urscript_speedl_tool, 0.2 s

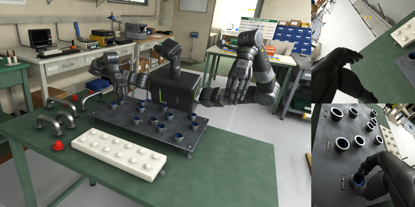R -154 469 1049, 0 100 0, 57 0 -82, 31, tips 15 23 124, 24 68 125, 6 70 126, -10 43 56, -22 42 51. L 302 276 707, 0 100 0, 45 0 90, 96, tips 15 12 123, 21 -106 124, 4 -106 125, -13 -107 122, -28 -104 102. Base. Camera 1411, 4 43 90, 100 -8 0

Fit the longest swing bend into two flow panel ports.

speedl(in_tool([-0.009, -0.001, -0.030, 0.00, 0.00, 0.00]), a=5) # right
rq_move(116) # right
set_thumb([0.000, -0.062, 0.000]) # right
set_index([0.000, 0.068, 0.000]) # right
set_middle([0.000, 0.063, 0.000]) # right
set_ring([0.001, -0.012, 0.022]) # right
set_little([-0.005, -0.001, 0.010]) # right
speedl(in_tool([0.002, 0.002, 0.001, 0.00, 0.00, 0.00]), a=5) # left
rq_move(0) # left
set_thumb([0.000, 0.000, 0.000]) # left
set_index([0.000, 0.000, 0.000]) # left
set_middle([0.000, 0.000, 0.000]) # left
set_ring([0.000, 0.000, 0.000]) # left
set_little([0.000, 0.000, 0.000]) # left
set_base([0.000, 0.000, 0.00])
